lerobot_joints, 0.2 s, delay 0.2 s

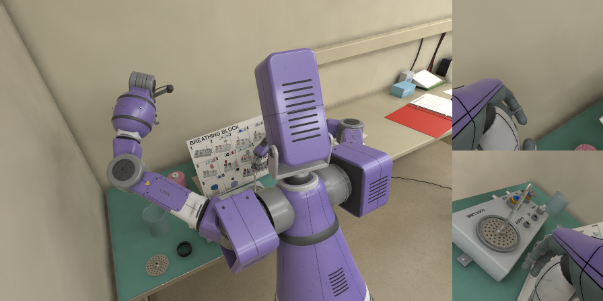R joints 98 52 -84 92 117 -68 -68, 470 -157 110, 0 2 -100, -15 99 3, 49, tips 15 15 124, 24 78 126, 6 79 125, -10 41 66. L joints 131 45 -75 75 78 -89 29, 599 263 423, 0 0 -100, -100 0 0, 12, tips 17 -28 106, 17 -66 108, 6 -43 74, -10 -41 66. Torso joints 469. Base. Camera -296 345 910, 73 -30 -61, -43 -90 -7
{"right_j1.pos": 97.8, "right_j2.pos": 52.3, "right_j3.pos": -84.1, "right_j4.pos": 91.6, "right_j5.pos": 116.9, "right_j6.pos": -67.7, "right_j7.pos": -67.9, "right_grip.pos": 51, "right_thumb_x.pos": 14.6, "right_thumb_y.pos": 14.9, "right_thumb_z.pos": 124.2, "right_index_x.pos": 23.6, "right_index_y.pos": 78.4, "right_index_z.pos": 125.5, "right_middle_x.pos": 6.0, "right_middle_y.pos": 78.6, "right_middle_z.pos": 125.1, "right_ring_x.pos": -9.8, "right_ring_y.pos": 40.7, "right_ring_z.pos": 65.8, "left_j1.pos": 131.1, "left_j2.pos": 45.0, "left_j3.pos": -75.1, "left_j4.pos": 75.4, "left_j5.pos": 77.7, "left_j6.pos": -89.0, "left_j7.pos": 28.8, "left_grip.pos": 13, "left_thumb_x.pos": 17.4, "left_thumb_y.pos": -27.5, "left_thumb_z.pos": 106.1, "left_index_x.pos": 17.2, "left_index_y.pos": -66.5, "left_index_z.pos": 108.2, "left_middle_x.pos": 6.4, "left_middle_y.pos": -43.2, "left_middle_z.pos": 74.1, "left_ring_x.pos": -10.0, "left_ring_y.pos": -40.5, "left_ring_z.pos": 65.6, "t1.pos": 468.9, "forward.pos": 0.0, "left.pos": 0.0, "turn_left.pos": 0.0}

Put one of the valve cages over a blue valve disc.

{"right_j1.pos": 94.3, "right_j2.pos": 62.3, "right_j3.pos": -81.9, "right_j4.pos": 91.9, "right_j5.pos": 119.9, "right_j6.pos": -81.1, "right_j7.pos": -89.7, "right_grip.pos": 51, "right_thumb_x.pos": 14.7, "right_thumb_y.pos": 14.8, "right_thumb_z.pos": 124.2, "right_index_x.pos": 23.5, "right_index_y.pos": 78.5, "right_index_z.pos": 125.5, "right_middle_x.pos": 6.0, "right_middle_y.pos": 78.6, "right_middle_z.pos": 125.0, "right_ring_x.pos": -9.8, "right_ring_y.pos": 40.6, "right_ring_z.pos": 65.9, "left_j1.pos": 131.0, "left_j2.pos": 44.9, "left_j3.pos": -75.2, "left_j4.pos": 75.4, "left_j5.pos": 77.7, "left_j6.pos": -89.0, "left_j7.pos": 28.8, "left_grip.pos": 13, "left_thumb_x.pos": 17.1, "left_thumb_y.pos": -27.0, "left_thumb_z.pos": 106.5, "left_index_x.pos": 17.7, "left_index_y.pos": -65.8, "left_index_z.pos": 108.1, "left_middle_x.pos": 6.4, "left_middle_y.pos": -43.3, "left_middle_z.pos": 74.3, "left_ring_x.pos": -10.0, "left_ring_y.pos": -40.4, "left_ring_z.pos": 65.1, "t1.pos": 469.2, "forward.pos": -0.2, "left.pos": 0.2, "turn_left.pos": 0.0}
